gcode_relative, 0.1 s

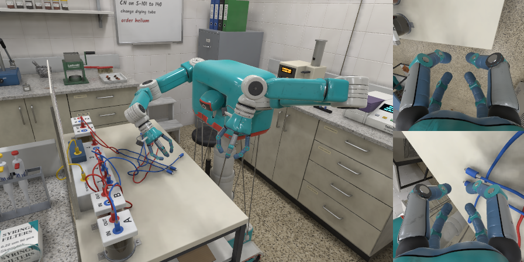R 406 120 82, -42 49 -76, -20 -87 -45, 35, tips 0 -24 123, 24 0 124, 0 24 123, -24 0 123. L 325 441 244, 30 1 -95, -67 -70 -22, 34, tips 0 24 123, 23 0 123, 0 -24 123, -23 0 123. Base. Camera 760 979 649, -45 -78 -44, -87 49 4

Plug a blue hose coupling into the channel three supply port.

T1 G91 G1 X0.0 Y4.8 Z-7.1 A0.2 B-0.1 C-0.5 S34.3
T2 G91 G1 X0.0 Y0.0 Z0.0 A0.0 B0.0 C0.0 S34.4
